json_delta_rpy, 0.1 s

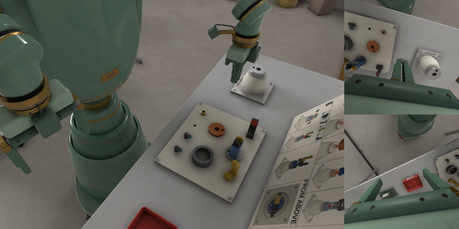R 348 -250 225, 0 0 -100, 0 100 0, 110. L 407 266 118, 0 -1 -100, -23 97 -1, 5. Base. Camera 703 -303 635, -47 48 -74, 71 70 0

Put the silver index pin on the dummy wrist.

{"left": {"position": {"x": 2.6, "y": 22.0, "z": 6.0}, "rotation": {"roll": 0.2, "pitch": 0.0, "yaw": 0.0}, "grip": 0.00}}
